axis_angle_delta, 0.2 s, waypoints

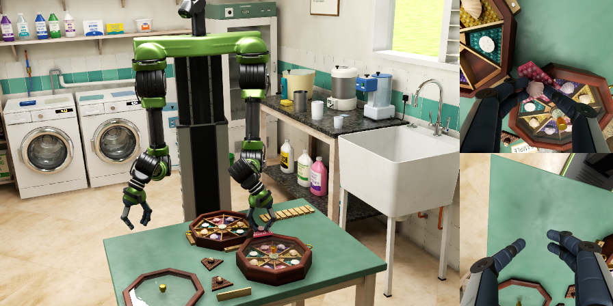R 429 -325 922, -1 0 -100, -51 86 0, 34, tips 0 -26 145, 12 25 146, -12 25 146. L 550 133 908, 1 0 -100, 46 89 0, 21, tips 0 19 145, 12 -20 146, -12 -18 146. Base. Camera 2063 -218 1747, -93 15 -33, 17 98 -4

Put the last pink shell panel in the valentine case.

right position: 0.0 0.0 0.0; gripper: 3.4; thumb: 0.0 0.0 0.0; index: 0.0 0.0 0.0; middle: 0.0 0.0 0.0
left position: -3.4 -5.9 -0.1; rotation: -0.09 0.33 0.94 1.6; gripper: 0.6; thumb: 0.0 -0.4 -0.1; index: 0.0 0.4 -0.1; middle: 0.0 0.4 -0.2
base: 0.0 0.0 0.0
